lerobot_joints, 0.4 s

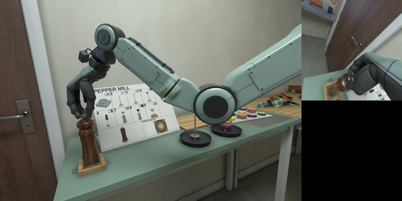R joints -11 50 82 -6 -94 9, 810 134 201, 1 1 -100, 100 -1 1, 13, tips 19 41 147, 31 75 149, 7 72 149, -13 52 68. Torso joints 589. Base. Camera 404 488 325, 40 -90 -19, -92 -39 -6
{"j1.pos": -10.6, "j2.pos": 49.9, "j3.pos": 81.6, "j4.pos": -6.4, "j5.pos": -94.3, "j6.pos": 8.7, "grip.pos": 11, "thumb_x.pos": 18.6, "thumb_y.pos": 41.3, "thumb_z.pos": 147.4, "index_x.pos": 31.1, "index_y.pos": 75.0, "index_z.pos": 149.4, "middle_x.pos": 6.5, "middle_y.pos": 72.3, "middle_z.pos": 149.3, "ring_x.pos": -13.3, "ring_y.pos": 52.0, "ring_z.pos": 67.8, "t1.pos": 588.5, "forward.pos": 0.0, "left.pos": 0.0, "turn_left.pos": 0.0}

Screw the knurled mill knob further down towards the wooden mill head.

{"j1.pos": -13.7, "j2.pos": 50.5, "j3.pos": 78.7, "j4.pos": -16.9, "j5.pos": -95.9, "j6.pos": 22.1, "grip.pos": 0, "thumb_x.pos": 24.0, "thumb_y.pos": 72.6, "thumb_z.pos": 133.9, "index_x.pos": 28.3, "index_y.pos": 59.3, "index_z.pos": 143.9, "middle_x.pos": 6.7, "middle_y.pos": 57.2, "middle_z.pos": 142.5, "ring_x.pos": -13.3, "ring_y.pos": 52.1, "ring_z.pos": 67.8, "t1.pos": 588.1, "forward.pos": 0.0, "left.pos": 0.0, "turn_left.pos": 0.0}
